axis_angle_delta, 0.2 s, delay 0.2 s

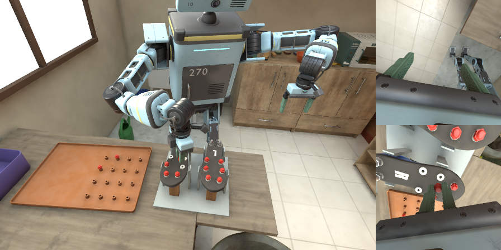R 512 -218 191, -1 -2 -100, 98 20 -2, 16. L 377 330 248, 0 1 -100, -20 -98 0, 100. Base. Camera 1040 -307 768, -77 17 -62, 20 98 1

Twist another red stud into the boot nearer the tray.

right position: 0.5 1.0 0.0; rotation: 0.08 0.05 1.00 4.7; gripper: 0.0
left position: 0.0 0.0 0.0
base: 0.0 0.0 0.0
